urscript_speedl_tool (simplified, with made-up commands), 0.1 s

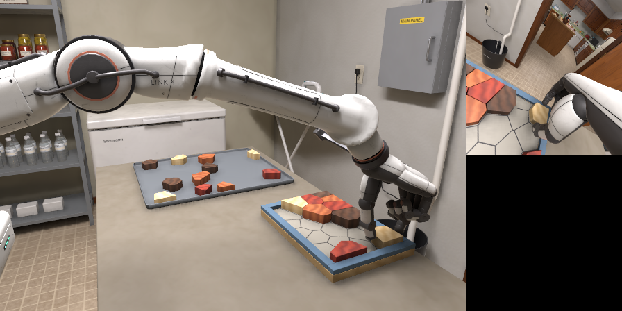R 325 386 640, 1 100 0, 95 -1 31, 34, tips 21 28 177, 22 105 178, 9 62 105, -14 57 93, -31 56 82. Base. Camera 1283, -1 32 95, 100 2 0

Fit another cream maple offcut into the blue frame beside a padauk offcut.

speedl(in_tool([0.000, 0.000, -0.059, 0.00, 0.00, 0.00]), a=5)
rq_move(191)
set_thumb([0.000, 0.000, 0.000])
set_index([0.000, 0.000, 0.000])
set_middle([0.000, 0.000, 0.000])
set_ring([0.000, 0.000, 0.000])
set_little([0.000, 0.000, 0.000])
set_base([0.000, 0.000, 0.00])
